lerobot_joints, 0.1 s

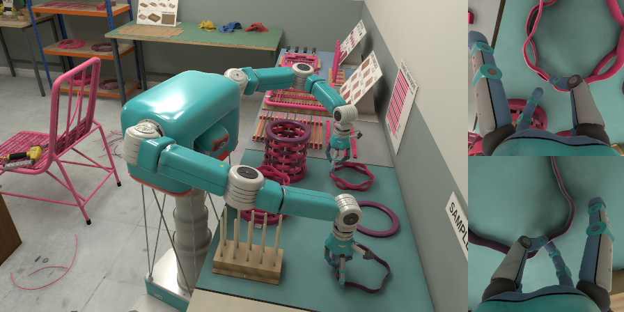R joints 84 14 -85 30 -85 74 6, 619 -119 21, 4 2 -100, -91 -42 -4, 0, tips 0 -4 122, 80 0 120, 0 5 122, -80 0 120. L joints 67 70 -70 95 -92 79 41, 483 366 68, 1 0 -100, 100 3 1, 18, tips 0 16 123, 95 0 110, 0 -16 123, -93 0 111. Torso joints 417. Base. Camera 680 -919 880, -39 74 -54, 88 47 2
{"right_j1.pos": 83.9, "right_j2.pos": 14.1, "right_j3.pos": -84.8, "right_j4.pos": 29.7, "right_j5.pos": -84.5, "right_j6.pos": 74.4, "right_j7.pos": 6.1, "right_grip.pos": 0, "right_thumb_x.pos": 0.0, "right_thumb_y.pos": -4.4, "right_thumb_z.pos": 121.9, "right_index_x.pos": 80.4, "right_index_y.pos": 0.0, "right_index_z.pos": 119.8, "right_middle_x.pos": 0.0, "right_middle_y.pos": 4.7, "right_middle_z.pos": 121.8, "right_ring_x.pos": -80.5, "right_ring_y.pos": 0.0, "right_ring_z.pos": 119.7, "left_j1.pos": 66.6, "left_j2.pos": 69.8, "left_j3.pos": -70.3, "left_j4.pos": 95.3, "left_j5.pos": -92.3, "left_j6.pos": 79.2, "left_j7.pos": 40.9, "left_grip.pos": 14, "left_thumb_x.pos": 0.0, "left_thumb_y.pos": 15.6, "left_thumb_z.pos": 123.0, "left_index_x.pos": 94.7, "left_index_y.pos": 0.0, "left_index_z.pos": 110.0, "left_middle_x.pos": 0.0, "left_middle_y.pos": -15.8, "left_middle_z.pos": 123.1, "left_ring_x.pos": -93.1, "left_ring_y.pos": 0.0, "left_ring_z.pos": 111.3, "t1.pos": 416.8, "forward.pos": 0.0, "left.pos": 0.0, "turn_left.pos": 0.0}

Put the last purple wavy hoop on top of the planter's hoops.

{"right_j1.pos": 84.1, "right_j2.pos": 14.2, "right_j3.pos": -84.7, "right_j4.pos": 30.0, "right_j5.pos": -84.5, "right_j6.pos": 74.5, "right_j7.pos": 6.3, "right_grip.pos": 0, "right_thumb_x.pos": 0.0, "right_thumb_y.pos": 21.7, "right_thumb_z.pos": 99.0, "right_index_x.pos": 77.4, "right_index_y.pos": 0.0, "right_index_z.pos": 120.8, "right_middle_x.pos": 0.0, "right_middle_y.pos": -30.1, "right_middle_z.pos": 87.1, "right_ring_x.pos": -77.5, "right_ring_y.pos": 0.0, "right_ring_z.pos": 120.8, "left_j1.pos": 66.6, "left_j2.pos": 69.8, "left_j3.pos": -70.3, "left_j4.pos": 95.4, "left_j5.pos": -92.3, "left_j6.pos": 79.3, "left_j7.pos": 41.0, "left_grip.pos": 14, "left_thumb_x.pos": 0.0, "left_thumb_y.pos": 15.6, "left_thumb_z.pos": 123.0, "left_index_x.pos": 97.0, "left_index_y.pos": 0.0, "left_index_z.pos": 107.7, "left_middle_x.pos": 0.0, "left_middle_y.pos": -15.9, "left_middle_z.pos": 123.1, "left_ring_x.pos": -96.8, "left_ring_y.pos": 0.0, "left_ring_z.pos": 107.7, "t1.pos": 416.8, "forward.pos": 0.0, "left.pos": 0.0, "turn_left.pos": 0.0}
